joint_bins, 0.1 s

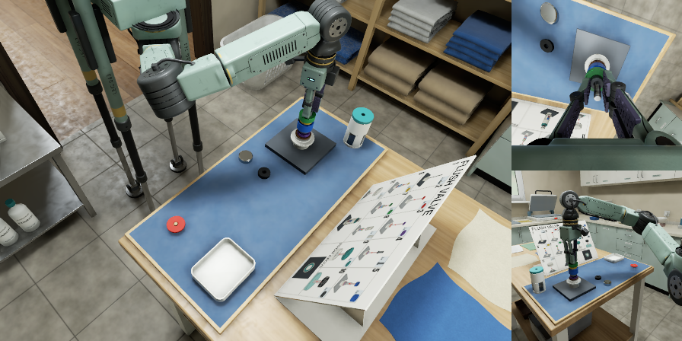R joints 30 110 -71 99 -67 105 -129, 652 184 169, 0 0 -100, -40 92 0, 20. Torso joints 618. Base. Camera 1074 -384 804, -44 41 -80, 64 77 5

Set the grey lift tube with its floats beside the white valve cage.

126 133 132 121 132 133 126 0 128 128 128 128
